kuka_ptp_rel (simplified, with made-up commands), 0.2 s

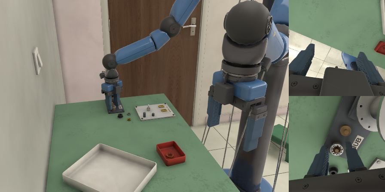R joints 14 26 44 0 -70 -123, 546 -329 34, 0 0 -100, -94 -33 0, 38. L joints 25 40 73 0 -114 -25, 596 456 327, 0 0 -100, 0 -100 0, 94. Torso joints 845. Base. Camera 988 793 631, -44 -80 -42, -88 48 0

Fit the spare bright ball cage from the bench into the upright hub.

R: PTP_REL {A1 -0.08, A2 0.04, A3 0.05, A4 -0.03, A5 -0.18, A6 0.08}
R: GRIP(21.9)
L: PTP_REL {A1 0.01, A2 0.03, A3 -0.08, A4 0.01, A5 0.04, A6 -0.01}
